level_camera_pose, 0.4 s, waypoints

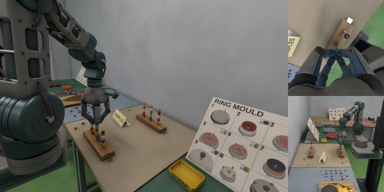R -193 310 558, 0 100 0, -90 0 -44, 8, tips 0 -13 157, 13 0 157, 0 13 157, -13 0 157. Base. Camera 442, 2 31 95, 100 -7 0
R452578390500600500410500456008t500500500i500500500m500500500r500500500 B500500500

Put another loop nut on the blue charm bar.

R452578390500600500412500548000t500507497i487498493m500488494r513498493
